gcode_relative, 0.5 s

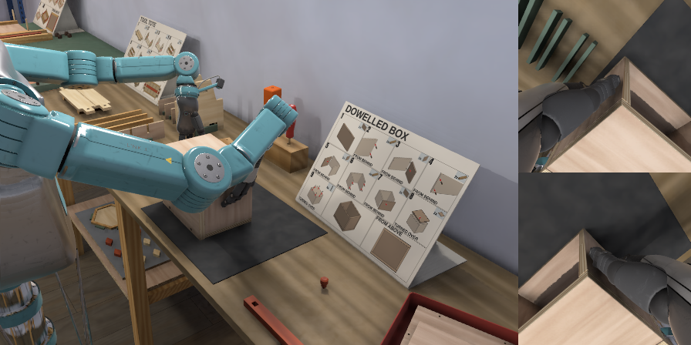R 516 -78 159, -17 91 -37, -26 -40 -88, 28, tips 68 89 86, 31 127 111, 6 136 117. L 521 62 159, -22 -90 -37, 23 -41 88, 28, tips 68 -89 86, 31 -127 111, 6 -136 117. Base. Camera -70 -1002 739, 52 70 -48, 81 -59 1

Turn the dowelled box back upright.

T1 G91 G1 X-29.5 Y5.8 Z25.9 A-0.7 B-19.1 C0.5 S12.9
T1 M100 (thumb) 1.2 -1.1 0.3
T1 M100 (index) 0.0 -5.9 2.7
T1 M100 (middle) 0.0 -7.0 2.6
T2 G91 G1 X-30.6 Y-5.0 Z25.8 A-0.2 B-19.1 C0.1 S12.7
T2 M100 (thumb) 0.5 1.2 0.0
T2 M100 (index) -0.2 6.0 3.1
T2 M100 (middle) -0.2 5.9 3.2
